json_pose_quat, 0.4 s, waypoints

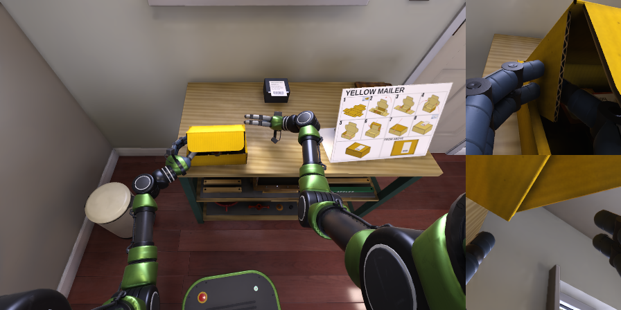R 717 -162 112, 27 96 -3, -60 20 78, 90, tips 0 -54 145, 12 53 147, -12 53 146. L 648 89 106, 94 -35 -4, -34 -94 7, 0, tips 0 9 144, 12 -7 146, -12 -9 146. Base. Head -8 55. Camera 105 -11 764, 57 -8 -82, -14 -99 0
{"right": {"position": [0.717, -0.162, 0.112], "rotation": [0.321, -0.145, 0.704, 0.617], "gripper": 0.090, "thumb": [0.000, -0.054, 0.145], "index": [0.012, 0.053, 0.147], "middle": [-0.012, 0.053, 0.146]}, "left": {"position": [0.648, 0.089, 0.106], "rotation": [0.147, 0.715, -0.102, 0.676], "gripper": 0.000, "thumb": [0.000, 0.009, 0.144], "index": [0.012, -0.007, 0.146], "middle": [-0.012, -0.009, 0.146]}, "base": [0.000, 0.000, 0.000], "head": [-0.138, 0.960]}

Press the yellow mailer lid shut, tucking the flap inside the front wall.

{"right": {"position": [0.713, -0.126, 0.103], "rotation": [0.319, -0.134, 0.706, 0.618], "thumb": [0.000, -0.054, 0.146]}, "left": {"rotation": [0.148, 0.716, -0.102, 0.675], "thumb": [0.000, 0.004, 0.142], "index": [0.012, -0.005, 0.145], "middle": [-0.012, -0.002, 0.144]}}
